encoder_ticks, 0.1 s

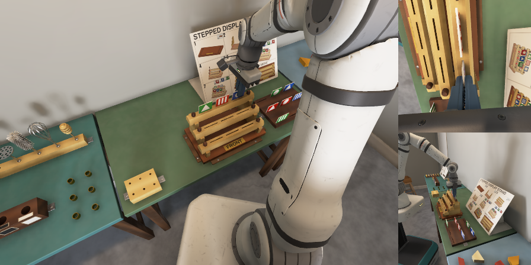R joints -13 19 110 0 51 65, 526 109 164, 0 1 -100, 79 61 0, 1. Torso joints 435. Camera -7 162 673, 54 10 -83, 18 -98 0
1900,2265,3299,2052,2627,2786,1,435

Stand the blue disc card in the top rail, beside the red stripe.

1900,2265,3298,2052,2627,2786,16,435
